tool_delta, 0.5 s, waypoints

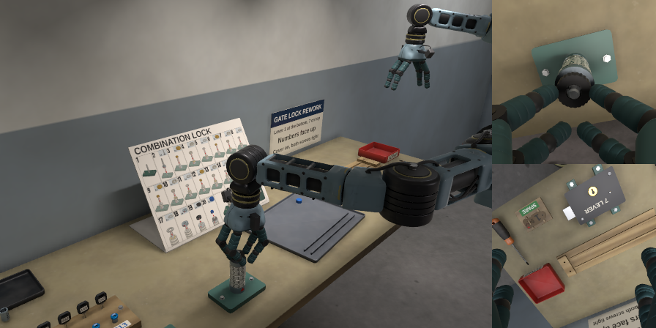R 552 281 1377, 0 100 0, -95 0 -30, 112, tips 19 -66 131, 19 66 131, -19 66 131, -19 -66 131. L 3 542 756, -3 100 -1, 85 3 52, 25, tips 19 20 131, 19 -21 131, -19 -10 128, -19 11 129. Base. Camera 660, 1 39 92, 100 -2 0

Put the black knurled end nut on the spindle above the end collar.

R500500500 L503488501499502579486t500497499i500504499m500495502r500505502
